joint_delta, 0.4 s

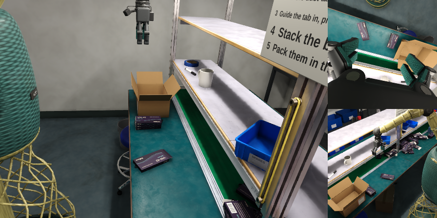R joints 151 -11 49 88 -17 -66 55, 608 265 547, 0 0 -100, 0 100 0, 112. Torso joints 715. Camera 537 -823 747, 16 88 -45, 99 -15 6

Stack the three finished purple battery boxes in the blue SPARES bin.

R493501500504506513505500
